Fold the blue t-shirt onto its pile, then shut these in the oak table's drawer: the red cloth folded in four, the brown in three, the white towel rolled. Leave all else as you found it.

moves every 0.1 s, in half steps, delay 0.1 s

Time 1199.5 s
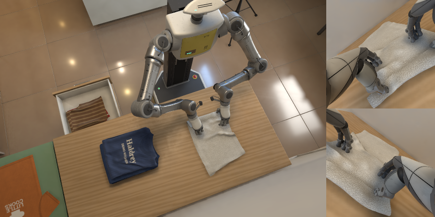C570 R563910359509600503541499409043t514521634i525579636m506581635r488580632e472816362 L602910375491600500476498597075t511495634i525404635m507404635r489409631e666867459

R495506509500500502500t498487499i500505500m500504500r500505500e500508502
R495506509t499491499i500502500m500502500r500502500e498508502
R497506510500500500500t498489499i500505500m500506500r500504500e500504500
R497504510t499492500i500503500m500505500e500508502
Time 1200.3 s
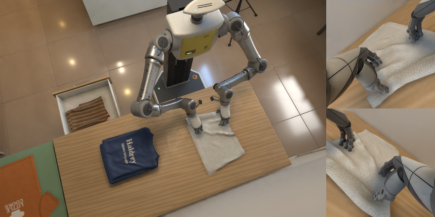C570 R562910361508600503541499409062t512510634i525588636m507588635r488588632e472817362 L602910375491600500476498597075t511495634i525404635m507404635r489409631e666867459

Rm500510500
R498504504
Rt500503501i500497500m500499500r500498500
Rt501514501i500492500m500494500r500495500
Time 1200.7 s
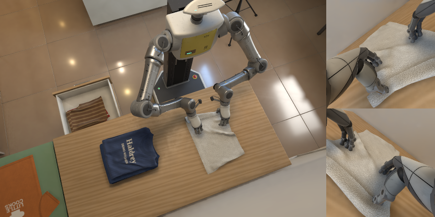C570 R561910362508600503541499409077t511502633i525593636m507598635r488594632e472818363 L602910375491600500476498597075t511495634i525404635m507404635r489409631e666867459

Rt501523500i499488499m500491500
Rt501524499i499489499
Rt501518499i500492499m500492500r500495500
Rt500509499i500494500m500492500r500492500
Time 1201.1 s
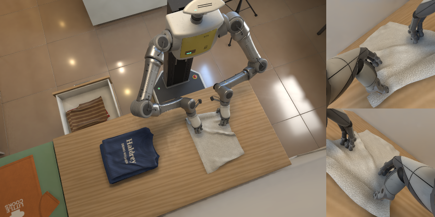C570 R561910362508600503541500409053t513517634i524582635m507590635r488589632e472817363 L602910375491600500476498597075t511495634i525404635m507404635r489409631e666867459

Rt499503500m500492500r500490500
Rt499501500m500494500r500490500
Rt499500500i500498500m500495500r500492500
Rr500494500
